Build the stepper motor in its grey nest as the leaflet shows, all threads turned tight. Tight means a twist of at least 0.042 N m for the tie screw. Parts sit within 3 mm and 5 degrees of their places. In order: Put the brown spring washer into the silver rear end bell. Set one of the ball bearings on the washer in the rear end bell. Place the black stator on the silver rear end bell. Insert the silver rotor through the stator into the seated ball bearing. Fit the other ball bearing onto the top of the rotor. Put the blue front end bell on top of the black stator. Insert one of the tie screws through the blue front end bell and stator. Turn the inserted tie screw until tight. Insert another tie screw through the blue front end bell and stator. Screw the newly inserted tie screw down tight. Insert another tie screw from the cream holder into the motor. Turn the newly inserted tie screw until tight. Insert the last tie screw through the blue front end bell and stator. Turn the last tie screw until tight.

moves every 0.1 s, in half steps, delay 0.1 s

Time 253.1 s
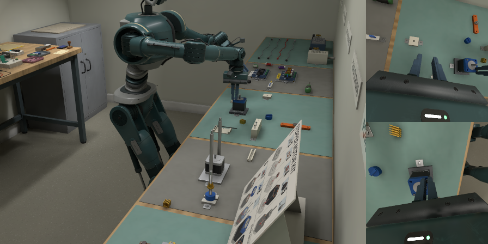C523 R560657693500600499404500530005e511587639 L580639744561574472458501409026e537618831

R500498500500506500508
hold
hold
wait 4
R498502499
hold
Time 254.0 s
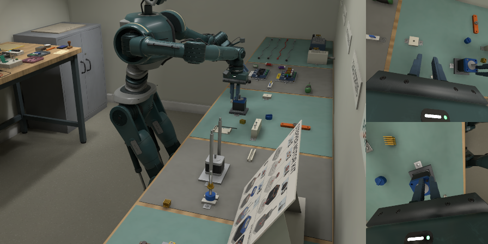C523 R560657693500600499409500541013e511587639 L580639744561574472458500409026e537618831

hold
hold
R500498500
R500496500500492500500e498488499
R500496500500454500500
R499500502500412500500
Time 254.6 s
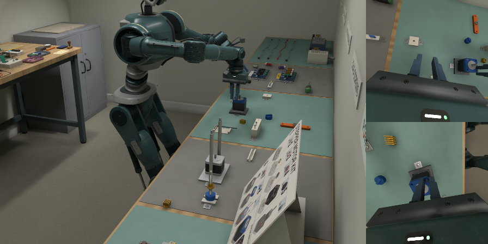C523 R560657693500600499407501536013e511586639 L580639744561574472458501409026e537619831

R499500502500390500500
R500500500500386500500
R501500498500386500500
R501500498500386500500
R500500500500386500500
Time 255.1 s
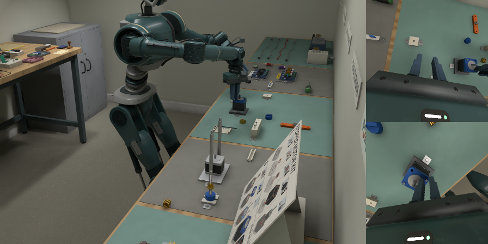C523 R560657693501600499419500442013e511586639 L580639744561574472458501409026e537619831

R500500500500386500500
R500500500500386500500
R500500500500386500500e500494500
R500500500500386500500
R500500500500384500500
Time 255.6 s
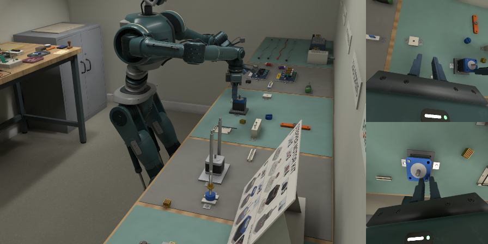C523 R560656693501600500509499400013e510587638 L580639744561574472458500409026e537619831

R500502500499384502500
R500500500499386502500
R499500502500386500500
R500500500500386500500
R500500500500386500500
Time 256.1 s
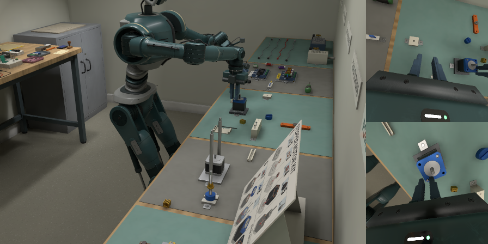C523 R559657693501600499590499457013e510587638 L580639744561574472458500409026e537619831

R500500500500386500500
R500500500500386500500
R500500500500386500500
R500500500499386502500
R500500500499386502500e502494501
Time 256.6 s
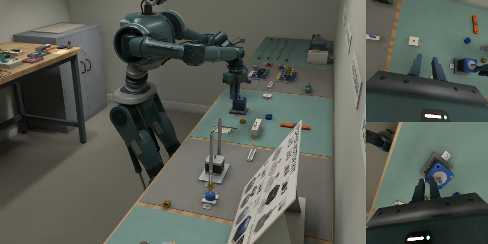C523 R559657693501600499583500556013e510588638 L580639744561574472458501409026e537619831

R500500500500386500500
R500500500500386500500
R500500500500386500500
R500500500499384502500
R500500500499384502500
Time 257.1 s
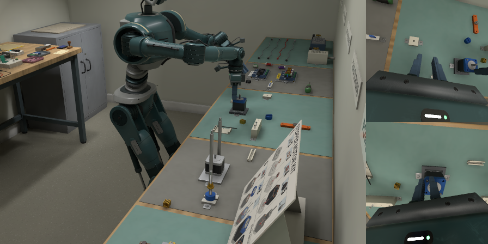C523 R559656693501600499494501600013e510588638 L580639744561574472458500409026e537618831

R500500500500392500500
R500502500500432500500
hold
hold
R500500500500500500500
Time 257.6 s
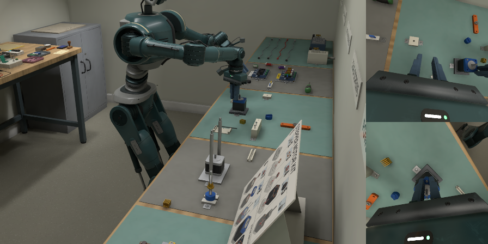C523 R559657693501600499437501578013e510588638 L580639744561574472458501409026e537618831

hold
hold
R500502500
R500502500500500500487
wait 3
R500500500500508500500
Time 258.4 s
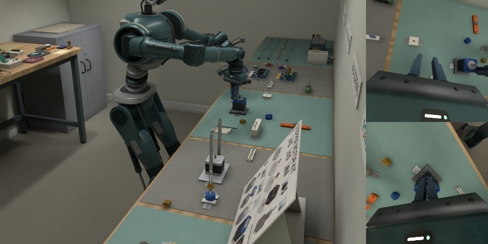C523 R559657693501600499437501578005e510589638 L580639744561574472458501409026e537618831

R500500500500546500500
R500500500500588500500
R500500500500610500500
R500500500500614500500e502492501
R500500500500614500500
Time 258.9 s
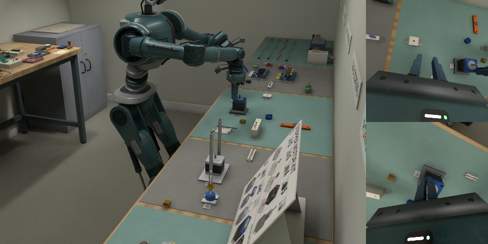C523 R559657693500600499485501599005e510589638 L580639744561574472458500409026e537618831

R501500498500614500500
R501500498501614498500
R501500498501614498500
R501500498500614500500
R499500497499616502500
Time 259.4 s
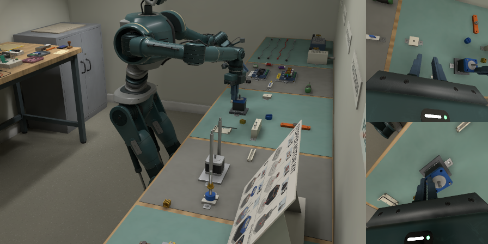C523 R560657693501600500577499564005e510588638 L580639744561574472458500409026e537618831

R499500497498614499500
R499500497498614499500
R499500497500614500500
R497500497499616502500
R497500497499616502500e502494501
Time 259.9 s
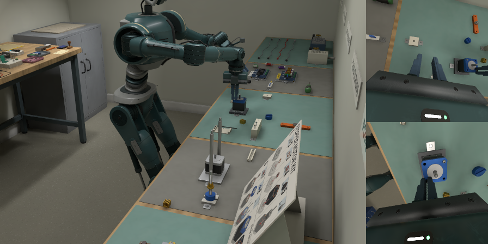C523 R560657693501600500594499466005e510588638 L580639744561574472458500409026e537618831

R496500498499614502500
R496500498500614500500
R496500498500614500500
R496500498499614502500
R496500498499614502500
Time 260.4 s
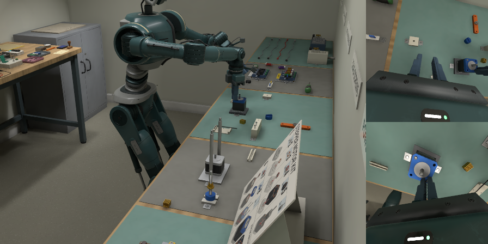C523 R560657693501600500518500402005e510588638 L580639744561574472458500409026e537618831

R496500500499614502500
R496500500499614502500e502494501
R497500501499614502500
R497500501500614500500
R497500501500614500500
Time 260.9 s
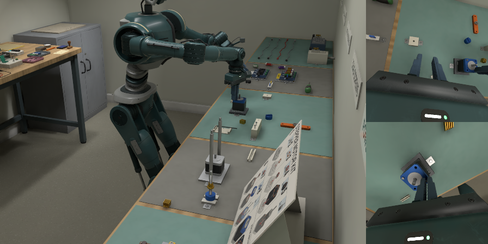C523 R560657693501600500424500435005e511587638 L580639744561574472458501409026e537618831

R497500501500614500500
R499500502500614500500
R499500502500606500500e499492502
R499500502500568500500
R499500502500526500510
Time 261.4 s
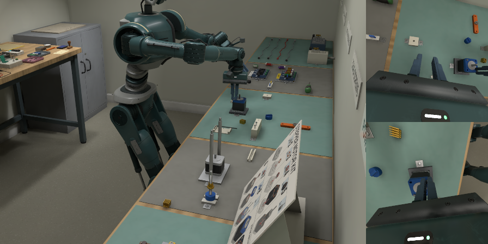C523 R559657693501600499405501530005e511587639 L580639744561574472458501409026e537618831

R499500502502504501508
hold
hold
hold
hold
R503498499
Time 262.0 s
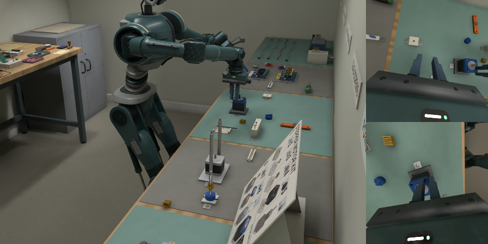C523 R559657693500600500409500541013e511586639 L580639744561574472458501409026e537619831

R503496499500492500500
R502498501500454500500
R500500500500412500500
R500500500500390500500
R500500500500386500500
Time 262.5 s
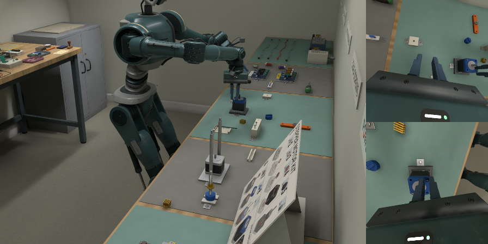C523 R560657693500600500400500500013e511587639 L580639744561574472458500409026e537619831

R500500500500386500500
R500500500500386500500
R500500500500386500500
R500500500500386500500
R500500500500386500500
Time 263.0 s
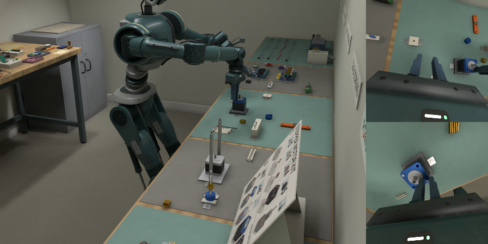C523 R560657693500600499449500414013e511588639 L580639744561574472458500409026e537619831

R500500500500386500500
R500500500500384500500e498494499
R500500500500386500500
R500498500500386500500
R500500500500386500500
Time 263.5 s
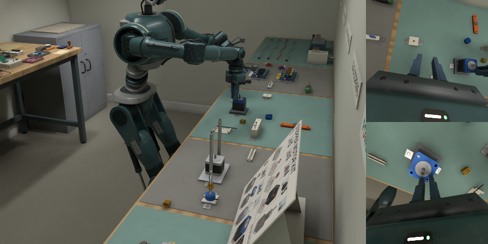C523 R560657693501600499548499412013e511587639 L580639744561574472458500409026e537618831

R500500500500384500500
R500500500500384500500
R500500500499386502500
R500500500499386502500
R500500500502386501500
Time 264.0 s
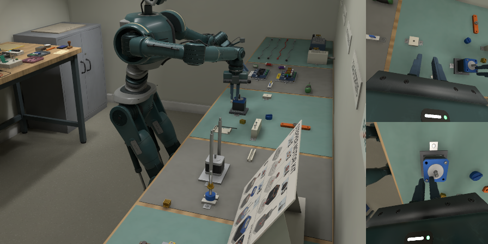C523 R560657693500600499600500498013e510588638 L580639744561574472458501409026e537618831

R500500500502386501500
R500500500500386500500
R500500500500386500500
R500500500500386500500e502494501
R500500500500386500500
